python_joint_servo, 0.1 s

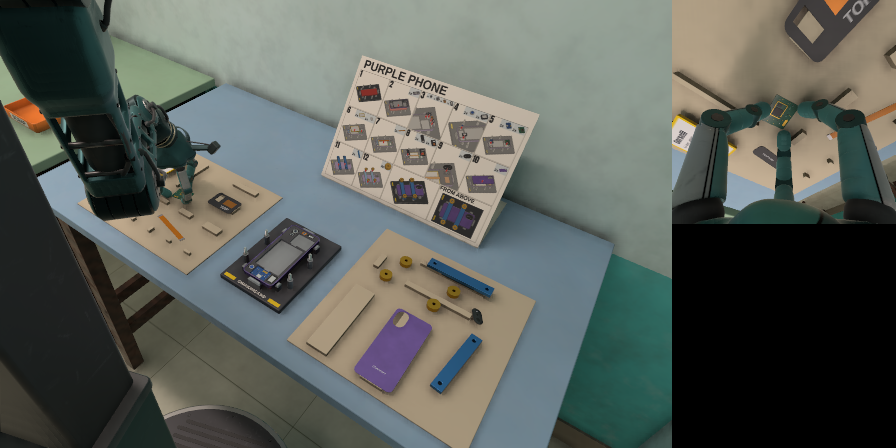R joints -31 10 78 -29 -59 -132, 455 173 15, 0 0 -100, -99 15 0, 37, tips 0 -27 152, 24 14 152, -23 13 152. Torso joints 805. Base. Camera -273 -357 719, 72 15 -68, 26 -96 6
arm.servo_j([-0.541, 0.180, 1.368, -0.499, -1.029, -2.305])
arm.gripper.move(0.037)
arm.move_thumb(0.000, -0.027, 0.152)
arm.move_index(0.024, 0.014, 0.152)
arm.move_middle(-0.023, 0.013, 0.152)
torso.move(0.805)
base.move(0.000, 0.000, 0.000)

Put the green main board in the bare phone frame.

arm.servo_j([-0.541, 0.182, 1.351, -0.500, -1.020, -2.298])
arm.gripper.move(0.029)
arm.move_thumb(0.000, -0.022, 0.152)
arm.move_index(0.021, 0.012, 0.152)
arm.move_middle(-0.019, 0.011, 0.152)
